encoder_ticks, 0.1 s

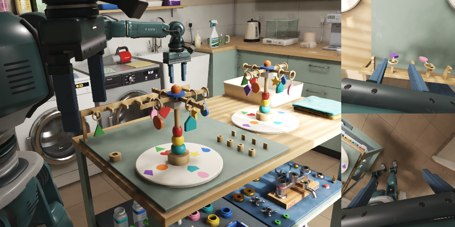R joints 123 66 -92 120 -63 107 -122, 339 -271 1237, 0 0 -100, 0 -100 0, 110. L joints 100 76 -106 60 -85 86 -71, 421 631 1052, 0 0 -100, -81 -58 0, 48. Torso joints 494. Base. Camera 489 -680 1372, -8 94 -34, 100 6 -5
3451,2794,997,3411,1327,3264,660,110,3190,2918,839,2733,1084,3026,1237,48,494,0,0,2048

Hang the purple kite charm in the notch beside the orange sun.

3451,2794,997,3410,1326,3264,659,110,3128,2905,832,2661,1116,2966,1224,48,494,0,0,2048
